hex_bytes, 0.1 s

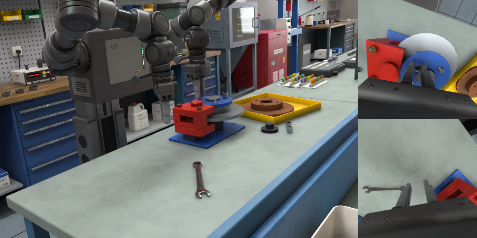R -65 318 1087, 0 100 0, -22 0 98, 32. L 59 304 1337, 0 100 0, 60 0 80, 18. Base. Camera 459, -2 29 96, 100 7 0

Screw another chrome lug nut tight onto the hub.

800800800800800800B56800800800800800800B2B800800800
